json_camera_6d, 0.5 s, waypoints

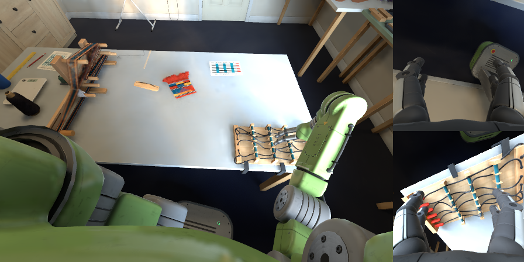R 410 62 662, 0 50 86, -91 -35 21, 126, tips 18 -74 146, 18 73 146, -18 74 146, -18 -74 146. L -470 243 624, 0 51 86, 99 -13 7, 126, tips 18 74 147, 18 -74 147, -18 -74 147, -18 74 147. Base. Camera 1481, 0 -51 -86
{"right": {"position": [0.410, 0.062, 0.662], "rotation": [-0.404, 0.791, -0.460, -0.915, -0.347, 0.207], "gripper": 0.126, "thumb": [0.018, -0.074, 0.146], "index": [0.018, 0.073, 0.146], "middle": [-0.018, 0.074, 0.146], "ring": [-0.018, -0.074, 0.146]}, "left": {"position": [-0.470, 0.243, 0.624], "rotation": [-0.147, -0.850, 0.505, 0.989, -0.126, 0.074], "gripper": 0.126, "thumb": [0.018, 0.074, 0.147], "index": [0.018, -0.074, 0.147], "middle": [-0.018, -0.074, 0.147], "ring": [-0.018, 0.074, 0.147]}, "base": [0.000, 0.000, 0.000]}

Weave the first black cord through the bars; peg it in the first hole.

{"right": {"position": [0.374, 0.044, 0.651], "rotation": [-0.052, 0.860, -0.508, -0.999, -0.045, 0.027], "gripper": 0.126, "thumb": [0.018, -0.074, 0.146], "index": [0.018, 0.074, 0.146], "middle": [-0.018, 0.074, 0.146], "ring": [-0.018, -0.074, 0.146]}, "left": {"position": [-0.470, 0.242, 0.624], "rotation": [-0.147, -0.850, 0.505, 0.989, -0.127, 0.073], "gripper": 0.126, "thumb": [0.018, 0.074, 0.147], "index": [0.018, -0.074, 0.147], "middle": [-0.018, -0.074, 0.147], "ring": [-0.018, 0.074, 0.147]}, "base": [0.000, 0.000, 0.000]}
